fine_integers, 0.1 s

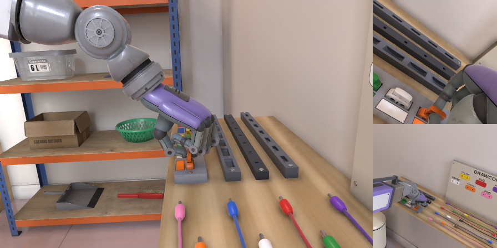R 640 187 24, -4 6 -100, 99 16 -3, 0, tips 18 38 104, 19 57 104, 7 33 77, -8 29 70, -17 31 62. Base. Camera 740 -242 212, -22 94 -28, 98 21 -5
64021,18698,2395,-19971,-23365,-250,0,1799,3834,10356,1904,5655,10408,653,3350,7676,-819,2928,6996,-1724,3085,6220,0,0,0

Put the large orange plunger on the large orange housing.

63997,18720,2304,-19973,-23368,-248,0,1848,4096,10237,1970,5468,10233,643,3346,7713,-839,2926,6875,-1653,3108,6300,6,2,1
